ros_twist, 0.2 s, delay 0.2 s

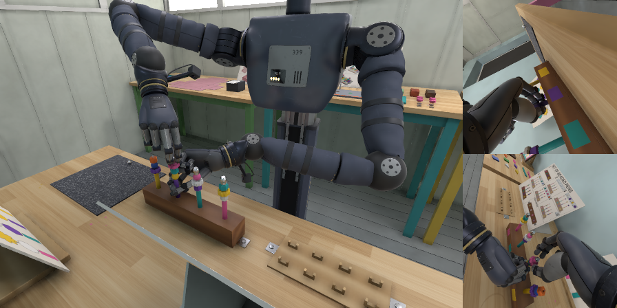R 505 -149 153, 6 5 -100, 69 72 7, 20, tips 15 29 124, 24 65 125, 6 65 125, -10 40 66, -21 39 59. L 517 -143 65, 96 -12 -26, 12 99 0, 0, tips 15 -41 123, 23 -54 125, 6 -48 123, -10 -43 56, -22 -42 51. Base. Camera 885 204 407, -79 -41 -46, -45 89 -3

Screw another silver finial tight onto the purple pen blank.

right_twist: {linear: {x: 0.002, y: -0.002, z: -0.003}, angular: {x: 0.00, y: -0.03, z: -0.04}}
right_gripper: {position: 0.009}
right_thumb: {thumb_x: 0.000, thumb_y: 0.005, thumb_z: 0.000}
right_index: {index_x: 0.000, index_y: -0.015, index_z: 0.000}
right_middle: {middle_x: -0.002, middle_y: -0.013, middle_z: 0.000}
right_ring: {ring_x: 0.000, ring_y: 0.000, ring_z: 0.000}
right_little: {little_x: 0.000, little_y: 0.000, little_z: 0.000}
left_twist: {linear: {x: 0.000, y: 0.000, z: 0.000}, angular: {x: 0.00, y: 0.00, z: 0.00}}
left_gripper: {position: 0.000}
left_thumb: {thumb_x: 0.000, thumb_y: 0.000, thumb_z: 0.000}
left_index: {index_x: 0.000, index_y: 0.000, index_z: 0.000}
left_middle: {middle_x: 0.000, middle_y: 0.000, middle_z: 0.000}
left_ring: {ring_x: 0.000, ring_y: 0.000, ring_z: 0.000}
left_little: {little_x: 0.000, little_y: 0.000, little_z: 0.000}
cmd_vel: {linear: {x: 0.000, y: 0.000}, angular: {z: 0.00}}
